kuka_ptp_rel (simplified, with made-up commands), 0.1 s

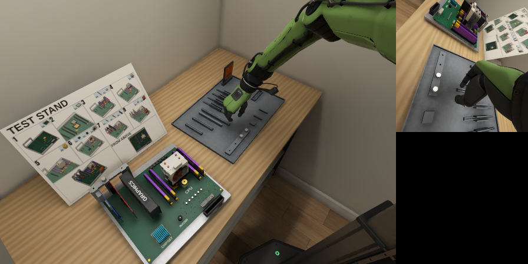R joints -61 58 55 31 51, 7 -621 61, -18 -12 -98, 98 6 -19, 13, tips 16 27 124, 15 67 126, 6 44 74, -10 40 66. Torso joints 899. Base. Camera 390 -117 730, -25 -57 -78, -91 41 0

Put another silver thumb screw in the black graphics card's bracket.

PTP_REL {A1 1.38, A2 -2.33, A3 -2.57, A4 4.70, A5 -1.32}
GRIP(12.8)
